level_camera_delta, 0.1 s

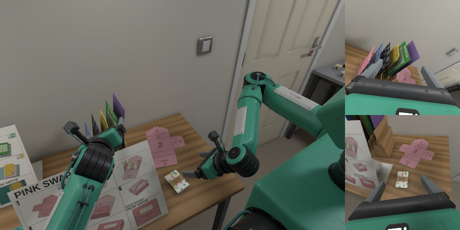R 76 607 471, -58 67 47, 64 0 77, 100. L -221 447 484, -18 33 93, 88 -38 30, 110. Base. Camera 781, -1 62 78, 100 1 0

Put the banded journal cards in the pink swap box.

R491545504499502498500 L500500500500500500500
